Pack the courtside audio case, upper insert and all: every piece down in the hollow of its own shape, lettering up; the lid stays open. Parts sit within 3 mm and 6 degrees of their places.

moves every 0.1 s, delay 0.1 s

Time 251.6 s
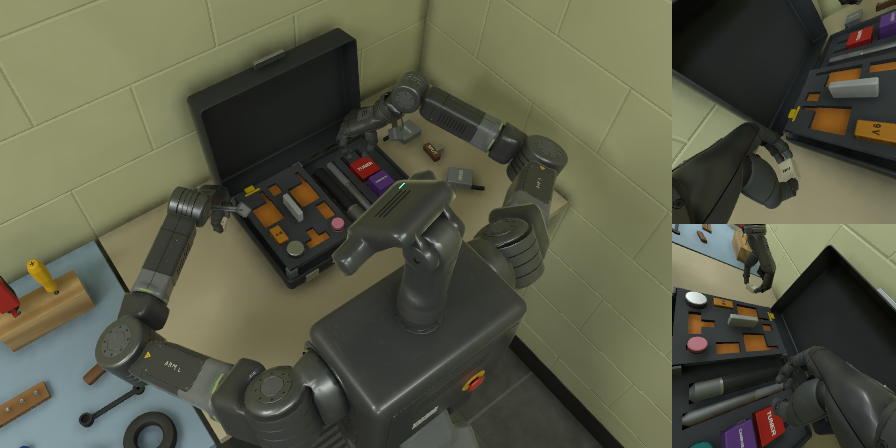C555 R509779495500600500401500515020t515529624i523565625m506564625r490540566l479539559e599745457 L435791456500600500503500400027t515477624i524435625m507434625r490459558l479459552e411749357

L559479530500470499500r500499499l500499499
L548491545500470499500e549490563
L533501552500472500500e555487559
L520508549500476500500r500499499e554488548
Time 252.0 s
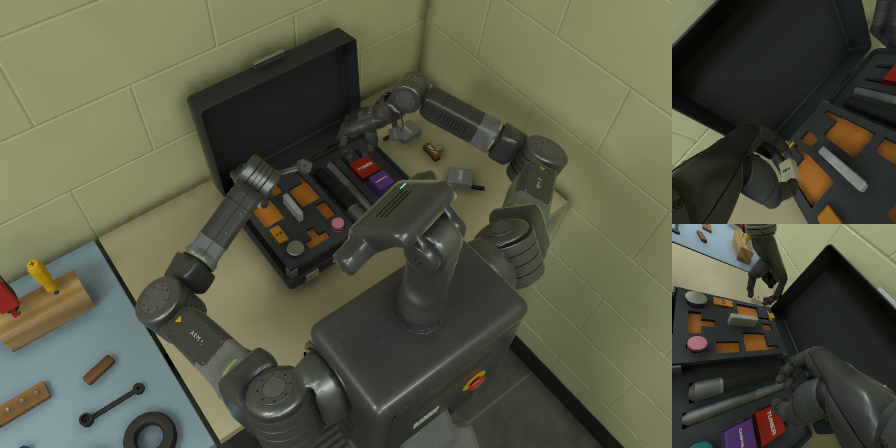C555 R509780495500600500401500515020t515529624i523565625m506564625r490540566l479539559e599745457 L456786473500600500543500410027t515477624i524435625m507434625r490459557l478458551e429746381

L510513534500483500500e543490533
L504513519501490500500e526492518
L499508507501496500500e511495508
L498505501
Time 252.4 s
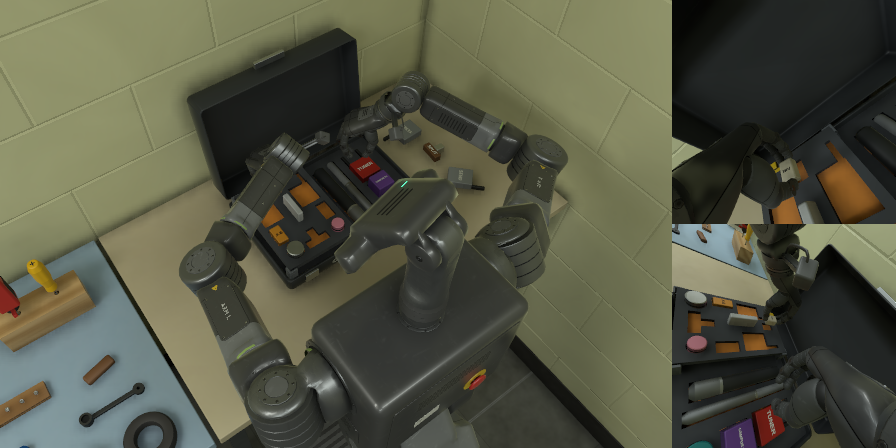C555 R509779495500600500401500515020t515529624i523565625m506564625r490540566l479539559e599745457 L459791484500600500558500418027t515477624i524435625m507434625r490458556l478458551e441743389

L499501499
hold
hold
L500503500500495500500e506496504
